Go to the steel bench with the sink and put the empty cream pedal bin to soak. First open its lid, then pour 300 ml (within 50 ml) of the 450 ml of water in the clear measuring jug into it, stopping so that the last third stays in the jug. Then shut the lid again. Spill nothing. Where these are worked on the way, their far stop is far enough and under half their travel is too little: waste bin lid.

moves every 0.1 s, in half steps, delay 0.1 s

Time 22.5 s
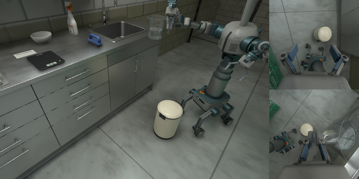C540 R569587534494584446400497506009e606594613 L663631450457590495441476577096e751616419

hold
hold
hold
hold
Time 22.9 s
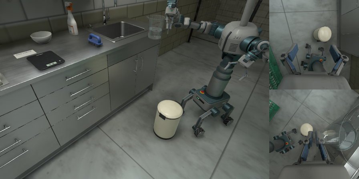C540 R568587536494584446400497507009e606595614 L663631451457590495441476577096e750616419

hold
L499500502
L491510500503496499500
L479524498508492497500
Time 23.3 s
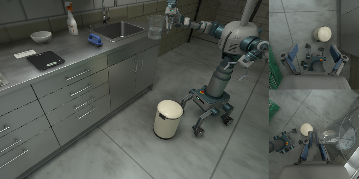C540 R568587535494584446400497507009e606595614 L662632451457590495440476576096e748618419

L467540496511490496500
L457558499511486494500
L449578502510482491500
L443600510512480488500
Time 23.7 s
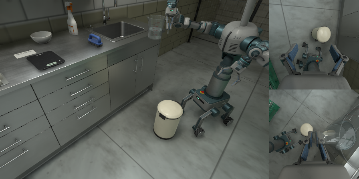C540 R568587535494584446400497507009e606595614 L652645450462593499431473567096e739627420

L440624522511478485500e431572524
L443644536506478481500e427576534
L449660552502478479500e423584547
L460674572496480479500e424590561
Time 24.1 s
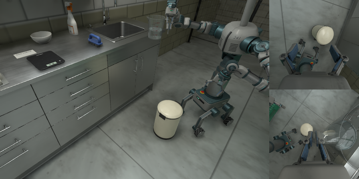C540 R568587535494584446400497507009e606595614 L640673455475597501419479555096e728640424

L474680589490486478500e425590572
L487676606484490482500e427586584
L501668618478494486500e433580595
L511656629474500491500e439574606
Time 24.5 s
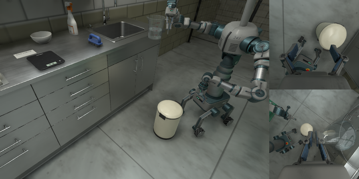C540 R568587535494584446400497507009e606595614 L634713475492599491412497547096e711659439

L519634632471508496500e448566610
L524616635470514504500e454558615
L522592630471516511500e464546613
L519568626475518517500e469536611
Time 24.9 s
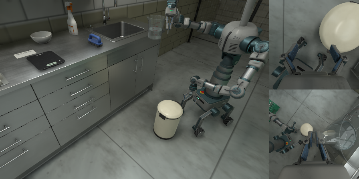C540 R568587536494584446400497507009e606595614 L638745507492594467416511553096e697676469

L515548620477520523500e477528603
L510530611481522524500e482520597
L505514600484522526500e489512587
R504492500 L501504588489520526500e492506573
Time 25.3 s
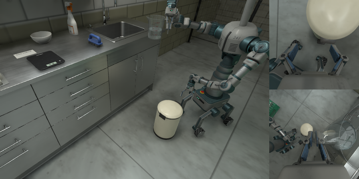C540 R568587536494584446400497507009e606595614 L639753531470584455424507564096e693680490

L501498572493516521500e494504559
L500494555496512518500e496502544
L500492539499508513500e498500530
L502494520499504506500
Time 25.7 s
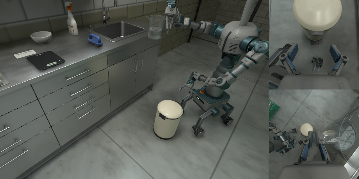C540 R568587536494584446400497507009e606595614 L638753543456578455429501571096e692681499

L502496505
hold
hold
hold
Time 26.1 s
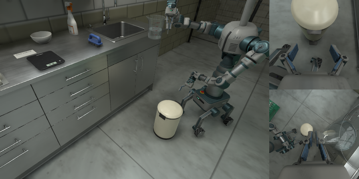C540 R568587536494584446400497507009e606595613 L638752545454577455430500571096e692681501

hold
hold
L503494499
hold
